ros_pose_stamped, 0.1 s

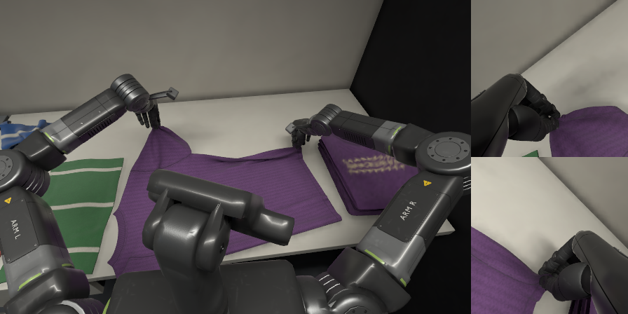R 620 -312 864, 0 0 -100, 99 15 0, 0, tips 15 40 124, 22 51 126, 2 48 125, -12 47 122, -28 49 109. L 654 178 964, 0 0 -100, -100 -10 0, 0, tips 14 -41 125, 22 -52 126, 3 -51 125, -13 -47 122, -27 -49 109. Base. Camera -14 -38 1525, 66 -5 -75, -8 -100 0
right_pose: {position: {x: 0.6203, y: -0.3118, z: 0.8639}, orientation: {x: 0.651, y: 0.759, z: -0.002, w: 0.001}}
right_gripper: {position: 0.0000}
right_thumb: {thumb_x: 0.0151, thumb_y: 0.0397, thumb_z: 0.1243}
right_index: {index_x: 0.0220, index_y: 0.0507, index_z: 0.1258}
right_middle: {middle_x: 0.0021, middle_y: 0.0475, middle_z: 0.1252}
right_ring: {ring_x: -0.0121, ring_y: 0.0470, ring_z: 0.1216}
right_little: {little_x: -0.0280, little_y: 0.0489, little_z: 0.1094}
left_pose: {position: {x: 0.6536, y: 0.1781, z: 0.9635}, orientation: {x: 0.740, y: -0.672, z: -0.001, w: 0.001}}
left_gripper: {position: 0.0000}
left_thumb: {thumb_x: 0.0143, thumb_y: -0.0412, thumb_z: 0.1247}
left_index: {index_x: 0.0217, index_y: -0.0517, index_z: 0.1261}
left_middle: {middle_x: 0.0028, middle_y: -0.0506, middle_z: 0.1254}
left_ring: {ring_x: -0.0129, ring_y: -0.0471, ring_z: 0.1218}
left_little: {little_x: -0.0271, little_y: -0.0491, little_z: 0.1095}
base: {forward: 0.0000, left: 0.0000, turn_left: 0.000}

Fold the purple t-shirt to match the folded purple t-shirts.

right_pose: {position: {x: 0.6242, y: -0.3111, z: 0.8594}, orientation: {x: 0.651, y: 0.759, z: -0.002, w: 0.001}}
right_thumb: {thumb_x: 0.0197, thumb_y: 0.0746, thumb_z: 0.1057}
right_index: {index_x: 0.0182, index_y: 0.0283, index_z: 0.1149}
right_middle: {middle_x: 0.0050, middle_y: 0.0382, middle_z: 0.1201}
right_ring: {ring_x: -0.0121, ring_y: 0.0474, ring_z: 0.1217}
right_little: {little_x: -0.0279, little_y: 0.0488, little_z: 0.1094}
left_pose: {position: {x: 0.6683, y: 0.1792, z: 0.9463}, orientation: {x: 0.741, y: -0.672, z: 0.001, w: 0.000}}
left_thumb: {thumb_x: 0.0197, thumb_y: -0.0780, thumb_z: 0.1048}
left_index: {index_x: 0.0186, index_y: -0.0287, index_z: 0.1150}
left_middle: {middle_x: 0.0047, middle_y: -0.0404, middle_z: 0.1200}
